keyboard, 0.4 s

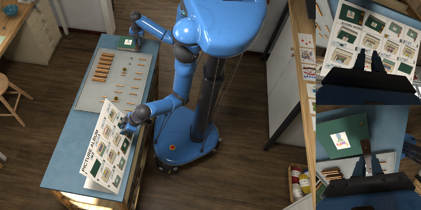R -135 1419 1432, 0 100 -1, 99 0 -14, 21. L -174 1300 679, -50 87 3, -7 0 -100, 22. Base. Camera 1510, 0 84 54, 100 -1 0

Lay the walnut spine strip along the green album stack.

R> d22 f15 w44 x6
